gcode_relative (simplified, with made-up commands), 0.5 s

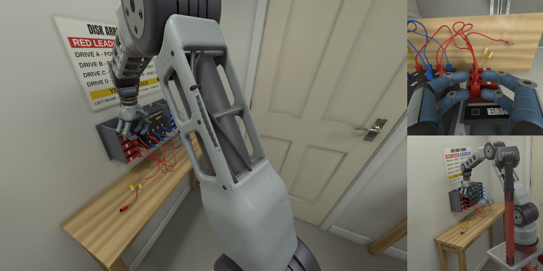R 885 4 1088, 9 4 -100, -39 92 0, 21, tips 18 -19 130, 18 18 131, -18 18 131, -18 -18 131. Base. Camera 277 132 1414, 65 -56 -51, -65 -76 0

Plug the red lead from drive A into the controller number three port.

G91 G1 X-5.5 Y-2.5 Z13.1 A0.0 B0.0 C0.0 S20.7
